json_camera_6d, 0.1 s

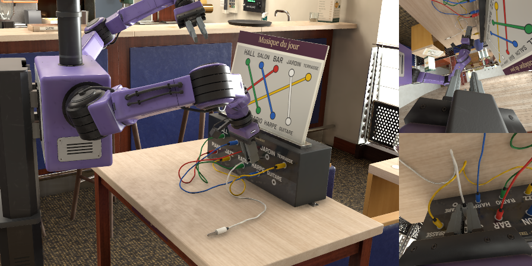R 159 73 1529, 29 83 47, -53 -26 80, 13. L 2 -315 1625, 35 81 -47, 93 -35 10, 24. Base. Camera 644, 3 -95 -30
{"right": {"position": [0.159, 0.073, 1.529], "rotation": [-0.793, 0.485, -0.368, -0.535, -0.265, 0.803], "gripper": 0.013}, "left": {"position": [0.002, -0.315, 1.625], "rotation": [0.083, 0.473, 0.877, 0.933, -0.346, 0.098], "gripper": 0.024}, "base": [0.000, 0.000, 0.000]}

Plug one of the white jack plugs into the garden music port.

{"right": {"position": [0.162, 0.073, 1.530], "rotation": [-0.797, 0.483, -0.362, -0.527, -0.266, 0.807], "gripper": 0.000}, "left": {"position": [0.002, -0.315, 1.624], "rotation": [0.084, 0.473, 0.877, 0.933, -0.347, 0.098], "gripper": 0.024}, "base": [0.000, 0.000, 0.000]}
